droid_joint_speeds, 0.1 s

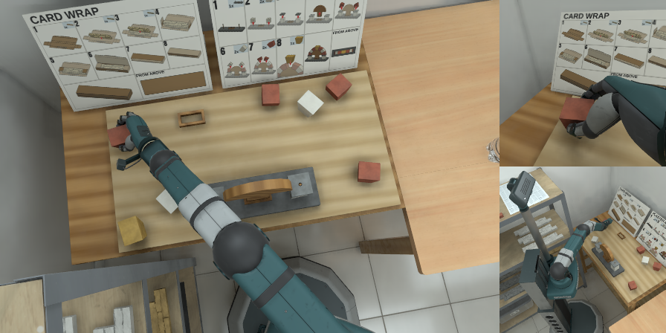R joints -63 80 56 -13 51, 391 736 60, -21 63 -75, 90 42 10, 47, tips 15 15 124, 21 75 125, 4 78 125. Torso joints 738. Base. Camera 216 297 1087, 21 7 -98, 35 -94 1

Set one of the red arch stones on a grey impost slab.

[-0.04, -0.11, 0.65, -1.75, -1.33, 0.67, 0.000, 0.000, 0.000, 0.000, 0.000, 0.000, 0.000, 0.000, 0.000, 0.000, 0.000, 0.000, 0.00]
